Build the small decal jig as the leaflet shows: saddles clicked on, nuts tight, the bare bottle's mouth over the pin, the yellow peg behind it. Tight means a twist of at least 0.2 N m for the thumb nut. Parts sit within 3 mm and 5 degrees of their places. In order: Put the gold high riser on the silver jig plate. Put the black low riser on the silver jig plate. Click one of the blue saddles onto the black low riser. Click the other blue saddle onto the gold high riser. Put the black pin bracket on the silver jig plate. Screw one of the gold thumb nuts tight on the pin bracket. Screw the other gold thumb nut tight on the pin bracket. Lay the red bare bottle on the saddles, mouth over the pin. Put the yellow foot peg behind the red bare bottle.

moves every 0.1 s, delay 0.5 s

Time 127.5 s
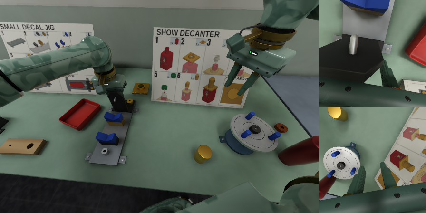C550 R560557314500600500448500585034e625518286 L455593334500600500400500493035e413532277

L500499499500551500500e498510500
L500499499500556500500
L500499499500556500500
L500499499500551500500
L501499499500533500500
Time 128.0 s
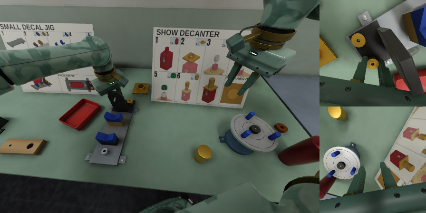C550 R560557314500600500448500585034e625518286 L455593334500600501421500439025e413529276

L501499499500510500510
L501499499500480500500
L500500499500457500500
L499500500500446500500
L499499500500444500500
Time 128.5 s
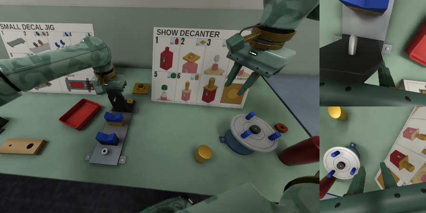C550 R560557314500600500448500585034e625518286 L455593334500600501404500528025e413535276

L500498500500445499500
L500499499500453499482
L500499499500489500500
L500499499500530500500
L500500499500551500500
